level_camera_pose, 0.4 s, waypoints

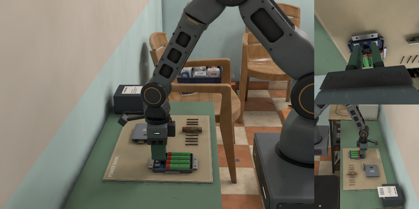R -16 576 994, 0 100 0, 7 0 100, 24. Base. Camera 620, -1 40 92, 100 4 0
R496644499500600500507500600024 B500500500

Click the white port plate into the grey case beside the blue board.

R498641512500600500446500584009 B501500500
